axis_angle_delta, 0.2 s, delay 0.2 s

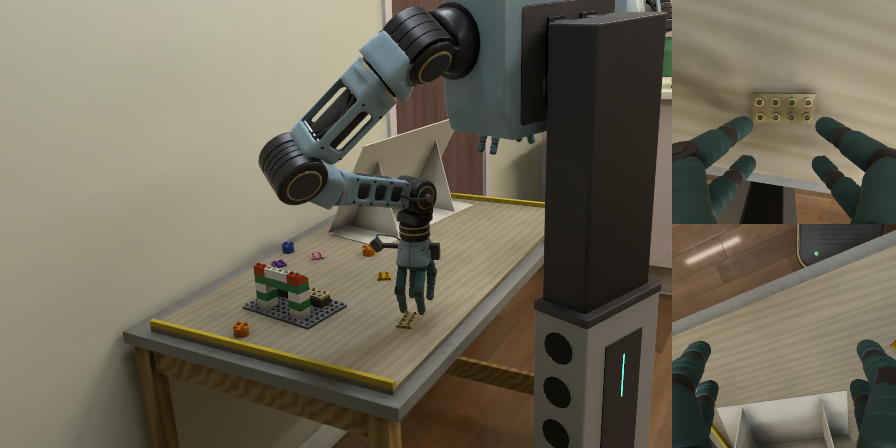R 352 -298 1048, 0 0 -100, 0 100 0, 112, tips 19 -66 131, 19 66 131, -19 66 131, -19 -66 131. L 223 117 823, 0 0 -100, 52 -85 0, 48, tips 19 32 131, 19 -32 131, -19 -32 131, -19 32 131. Base. Camera -807 1046 1465, 77 -55 -32, -60 -80 -7

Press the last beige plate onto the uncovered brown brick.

right position: 0.0 0.0 0.0
left position: 0.1 0.1 -1.7; rotation: -0.15 0.25 0.96 0.1; gripper: 4.8; thumb: 0.0 0.0 0.0; index: 0.0 0.0 0.0; middle: 0.0 0.0 0.0; ring: 0.0 0.0 0.0
base: 0.0 0.0 0.0
